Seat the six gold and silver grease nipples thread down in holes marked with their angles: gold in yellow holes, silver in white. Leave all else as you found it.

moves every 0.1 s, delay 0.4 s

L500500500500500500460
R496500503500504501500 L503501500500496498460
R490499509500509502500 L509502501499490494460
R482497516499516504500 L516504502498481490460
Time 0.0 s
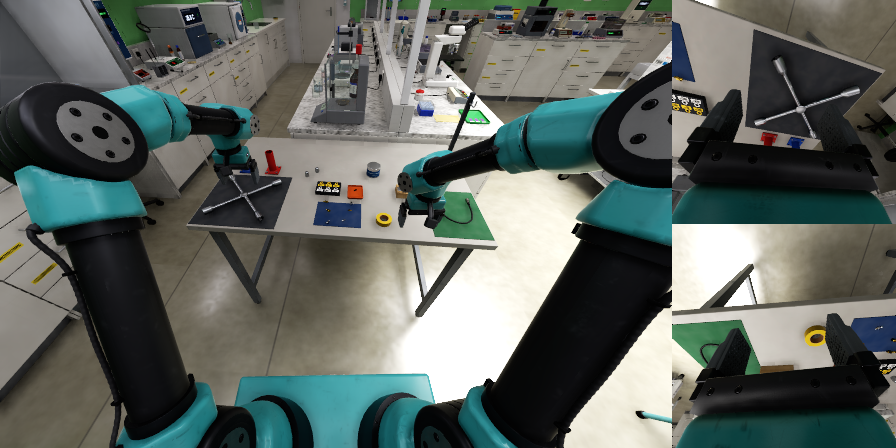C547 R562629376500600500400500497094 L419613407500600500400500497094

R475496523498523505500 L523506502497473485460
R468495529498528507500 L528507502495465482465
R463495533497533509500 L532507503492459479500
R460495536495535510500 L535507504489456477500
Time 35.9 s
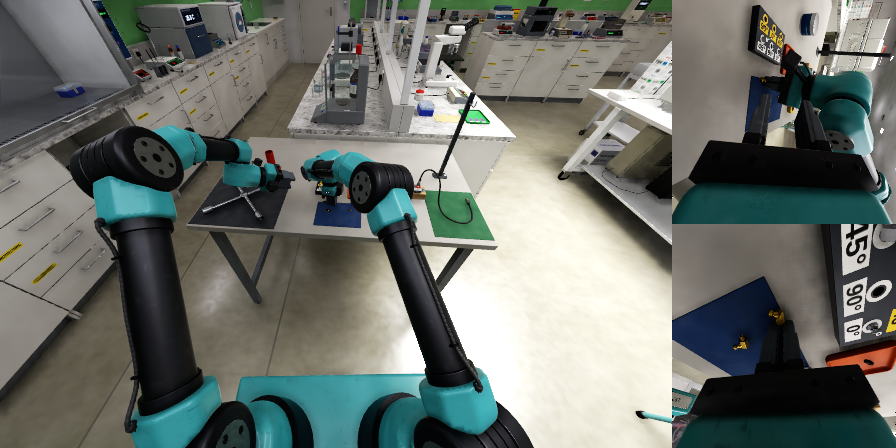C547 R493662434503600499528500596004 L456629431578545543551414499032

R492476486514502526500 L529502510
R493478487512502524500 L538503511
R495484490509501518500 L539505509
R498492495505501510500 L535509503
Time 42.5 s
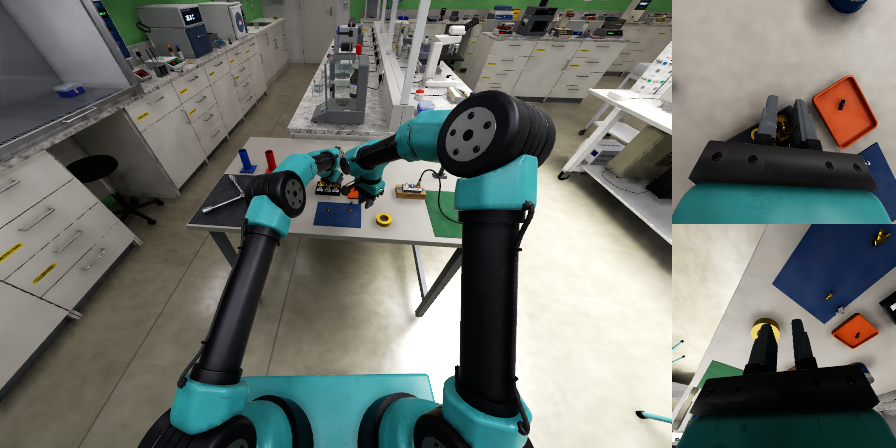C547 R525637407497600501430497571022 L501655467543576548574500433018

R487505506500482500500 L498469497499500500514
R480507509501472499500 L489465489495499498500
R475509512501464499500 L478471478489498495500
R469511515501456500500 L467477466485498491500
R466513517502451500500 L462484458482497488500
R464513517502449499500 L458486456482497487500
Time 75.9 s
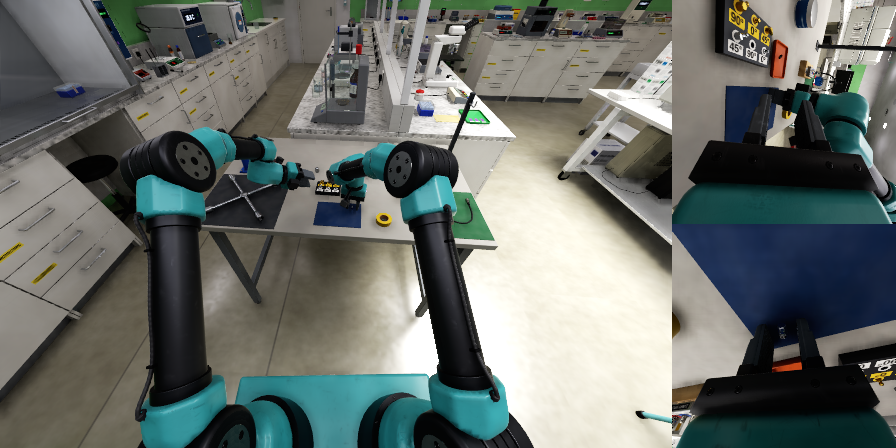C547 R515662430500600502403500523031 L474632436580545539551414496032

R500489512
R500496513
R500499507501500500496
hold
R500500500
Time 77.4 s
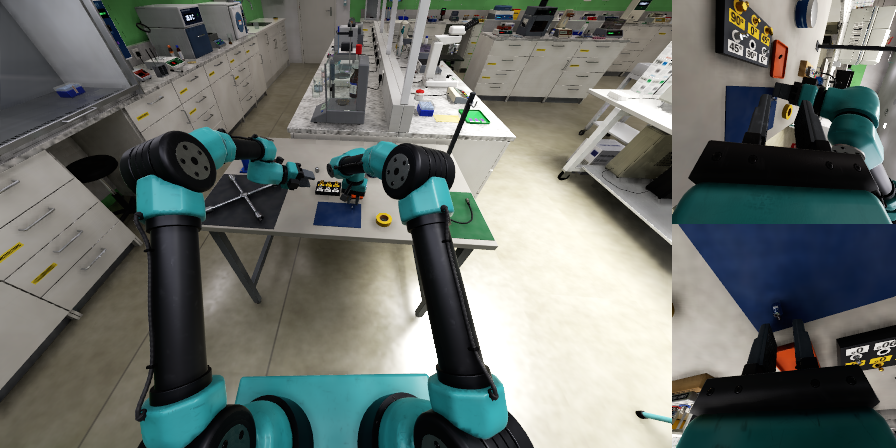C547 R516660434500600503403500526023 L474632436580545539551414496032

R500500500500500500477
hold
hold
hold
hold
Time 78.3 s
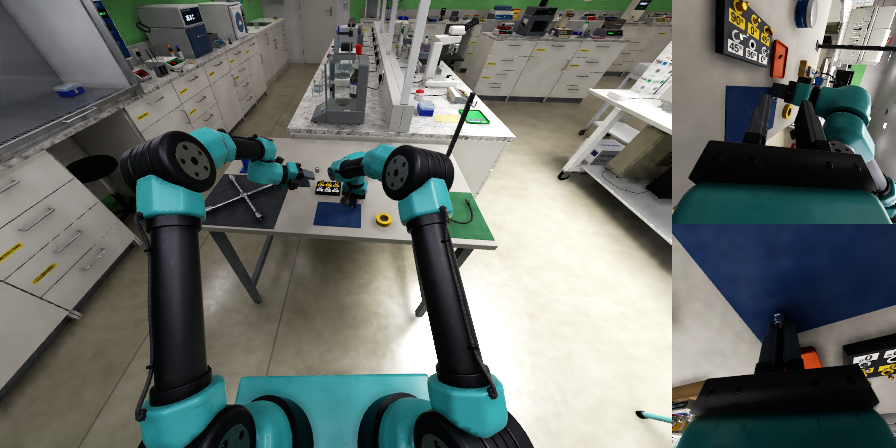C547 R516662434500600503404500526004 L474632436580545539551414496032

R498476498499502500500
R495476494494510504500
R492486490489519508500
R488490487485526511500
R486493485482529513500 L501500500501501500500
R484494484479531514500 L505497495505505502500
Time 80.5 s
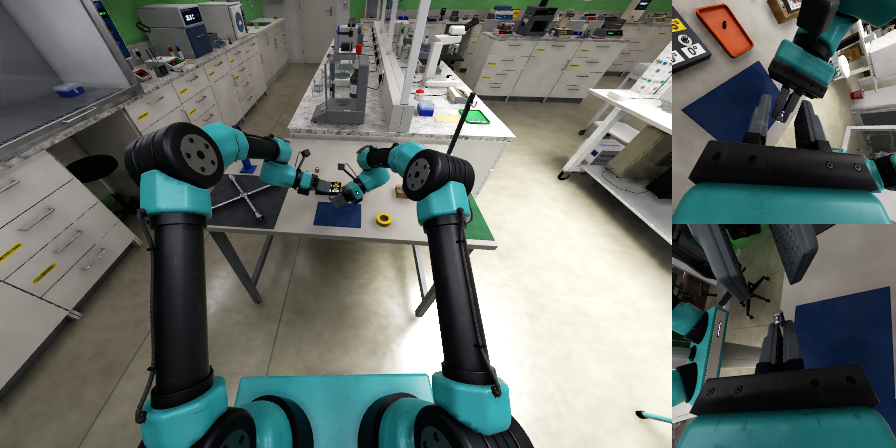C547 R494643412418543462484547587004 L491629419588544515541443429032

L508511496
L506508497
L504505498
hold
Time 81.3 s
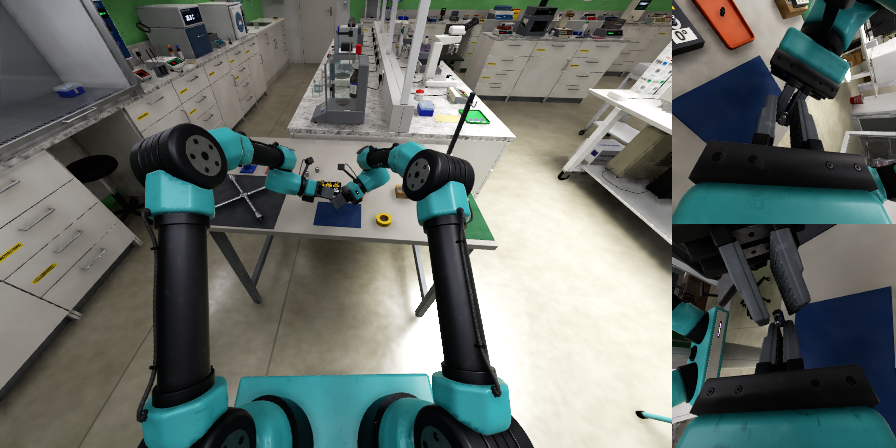C547 R494643412418543462484547587004 L494635417588545518544441432020

hold
hold
hold
R500500500500500500511
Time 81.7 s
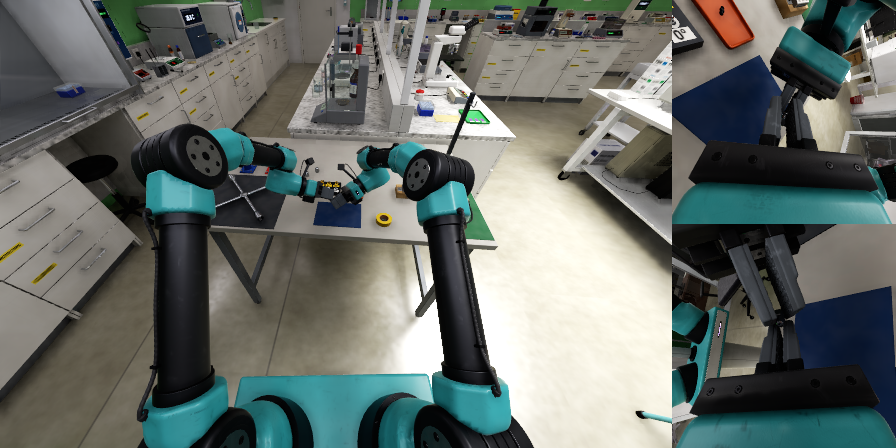C547 R494643412418543462484547587005 L494635417588545518544441432010

hold
hold
hold
R506499500 L498498504501500501500
R517497500 L495494511501501503500
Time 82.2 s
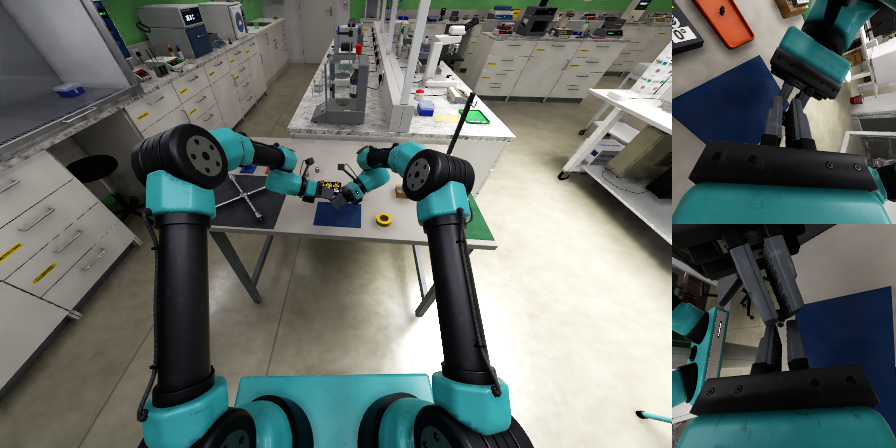C547 R494643412418543462484547587015 L494635417588545518544441432009

R525493498500500500540 L495497523504502509500
R527489494500500500540 L497506537508503516500
R516488496500500500540 L500513550512503522500
R496489504500500500540 L500516560515502525500
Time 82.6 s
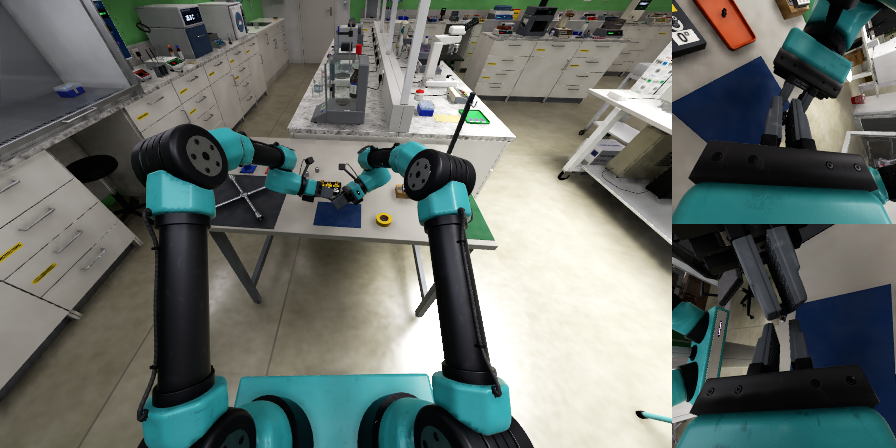C547 R496643412418543462484547587016 L494635418587546518544442431009

R487493507500500500540 L501517562518501525500
R491497504500500500540 L501516557518500523500
R498499501500500500537 L501517542515499517500
L500522523509499509500
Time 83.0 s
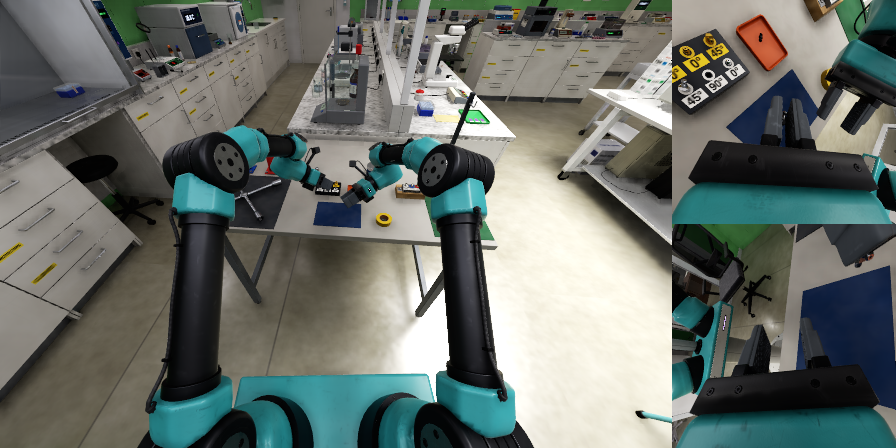C547 R504638410418543462484547587043 L493638436574564521553464423009

L500521510
L500511504
hold
hold
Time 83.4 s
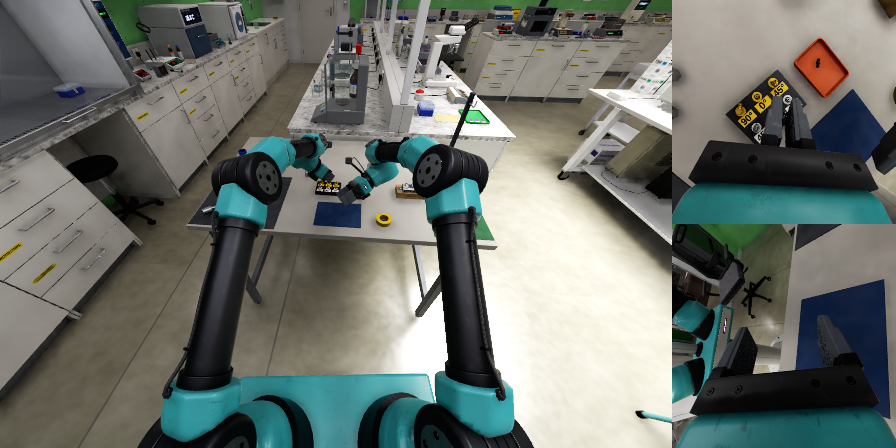C547 R501637412418543462484547587079 L493645456554576536558498418009

hold
L499507500
L499513500
L500513499
L501508499
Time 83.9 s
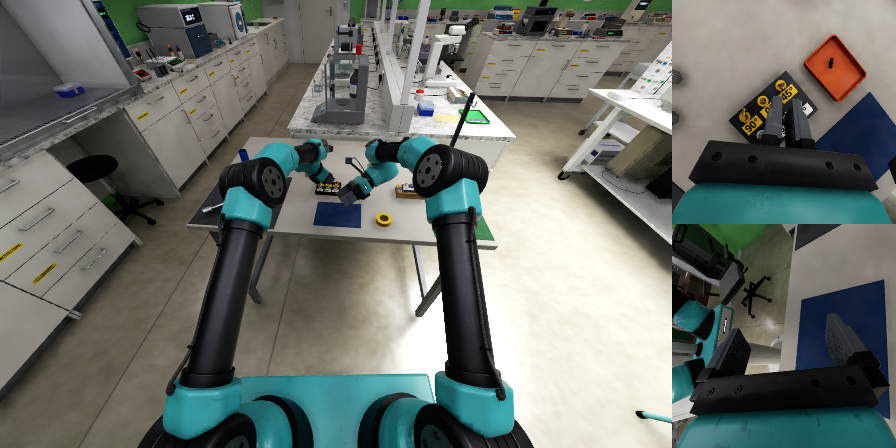C547 R501637412418543462484547587094 L493649458552576537558500419009

L500506500
L500506501
L500504500
hold
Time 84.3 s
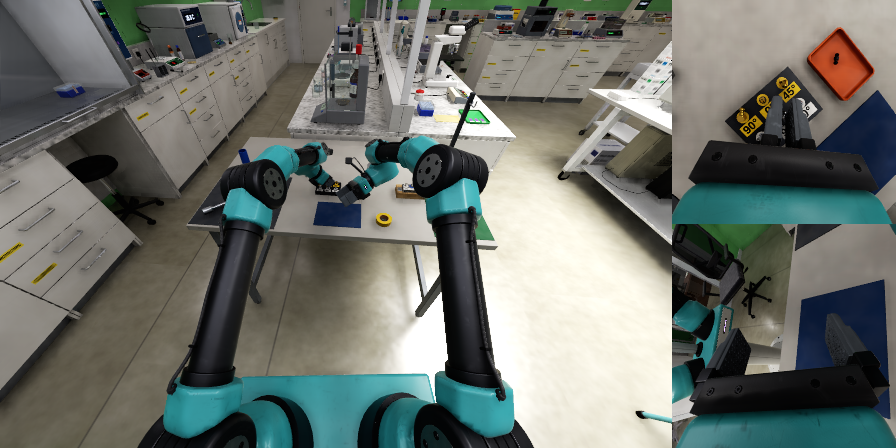C547 R501637412418543462484547587094 L492653458552576537558500419009

hold
L500501500500500500510
L500501500500500500509
hold
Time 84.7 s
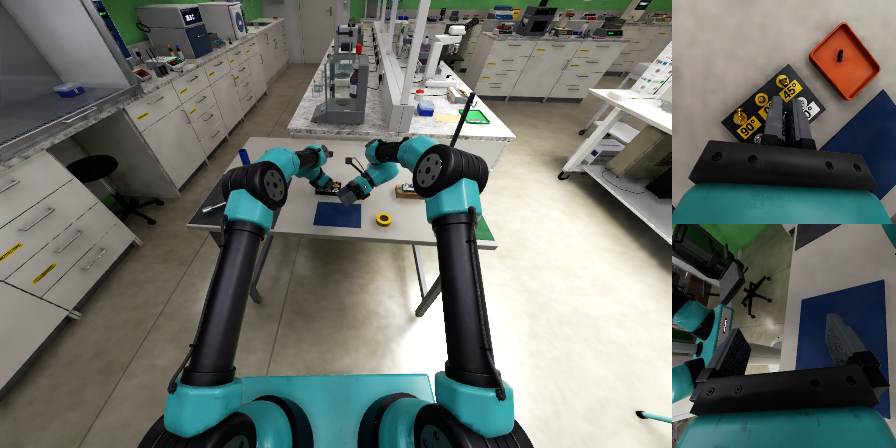C547 R501637412418543462484547587094 L492655458552576538558500419009

hold
hold
hold
L500486500
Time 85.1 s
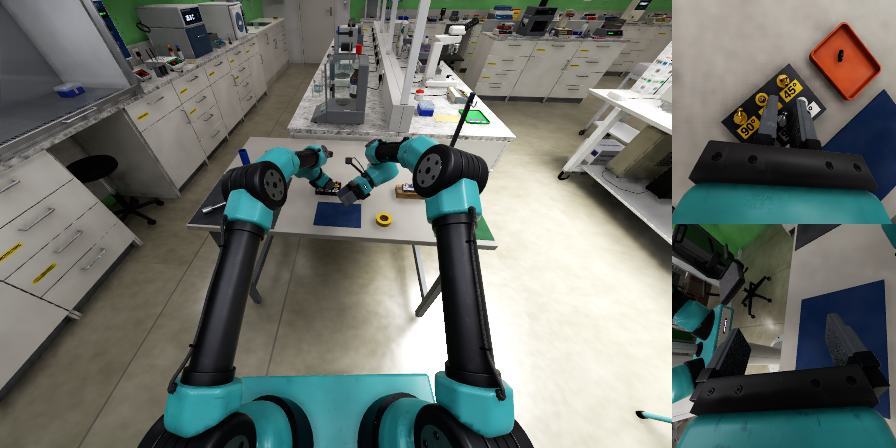C547 R501637412418543462484547587094 L492656458552576538558500419018

L499472499500500500540
L489464494500500500540
L478468487500500500540
L466471480500500500540
L462479477499501500540
L464484479500500500540
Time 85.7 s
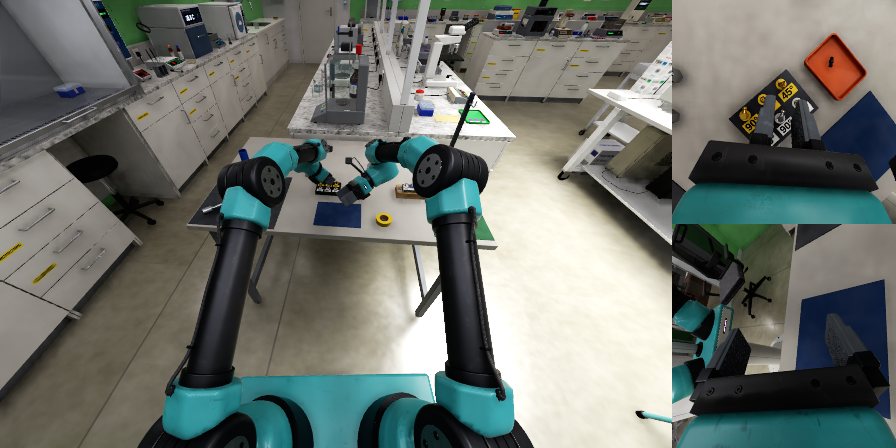C547 R501637412418543462484547587094 L492648457552576538558500419027

L474490485500500500535
L487495492
hold
hold
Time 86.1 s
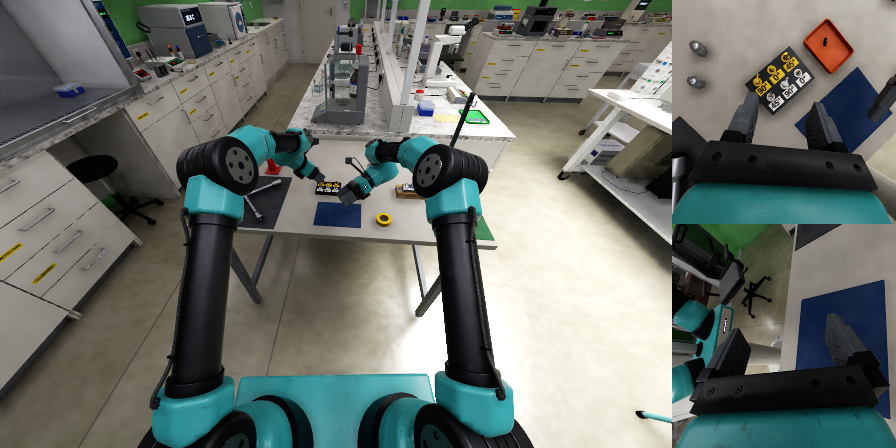C547 R501637412418543462484547587094 L477636449553576538558500419063

L500500500
hold
hold
hold
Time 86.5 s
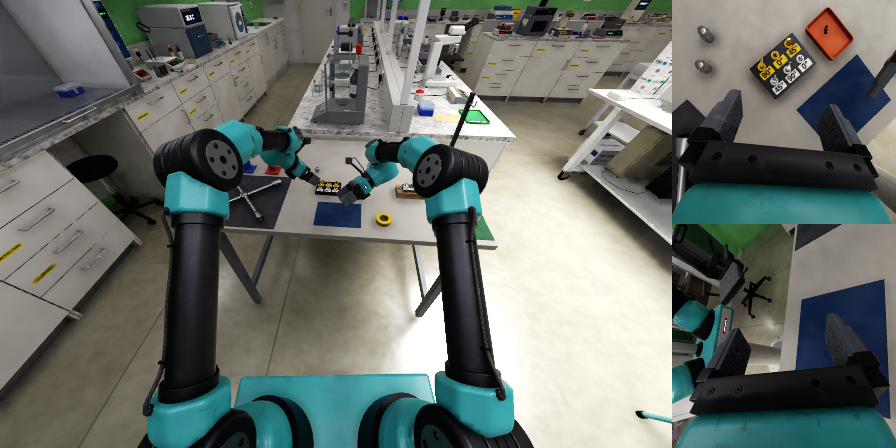C547 R501637412418543462484547587094 L472635446553576538558500419094

hold
hold
hold
hold
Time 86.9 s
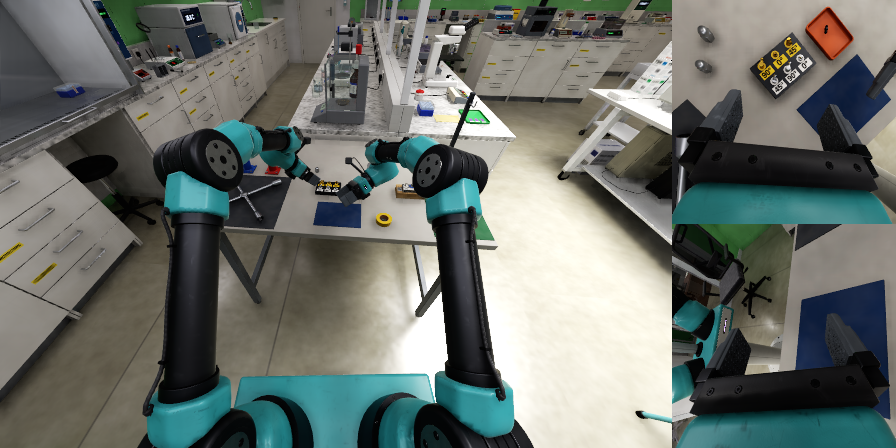C547 R501637412418543462484547587094 L472634446553576538558500419094

hold
hold
hold
hold
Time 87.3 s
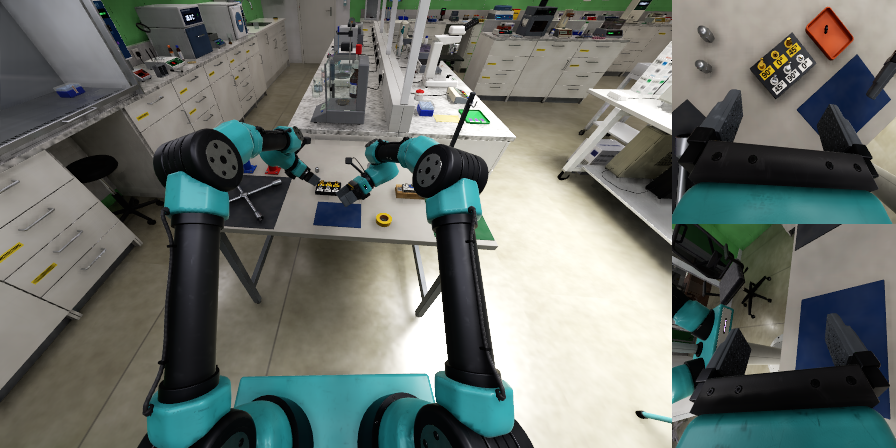C547 R501637412418543462484547587094 L472634446553576538558500419094

done
